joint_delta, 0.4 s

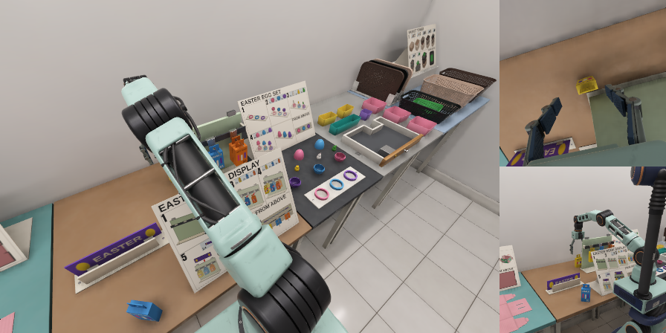R joints -10 58 -18 50 16 73 -4, 701 29 149, 3 0 -100, -1 -100 0, 100. Torso joints 354. Base. Camera -12 90 694, 60 -40 -70, -55 -83 0

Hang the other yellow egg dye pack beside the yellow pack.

R500514503511502475503500 B500500500
